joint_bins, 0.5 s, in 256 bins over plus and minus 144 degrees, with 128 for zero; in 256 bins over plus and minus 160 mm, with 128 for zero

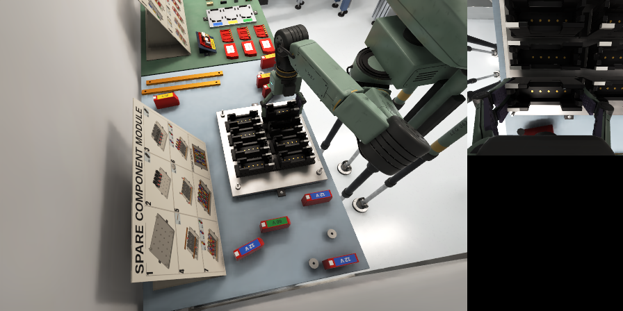R joints -68 114 62 140 56 97 13, 485 -17 925, 0 16 -99, 100 0 0, 105. Torso joints 577. Base. Camera 734 491 1596, -8 -48 -87, -98 19 -2

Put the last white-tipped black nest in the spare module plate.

128 127 130 129 130 127 127 204 128 128 128 128
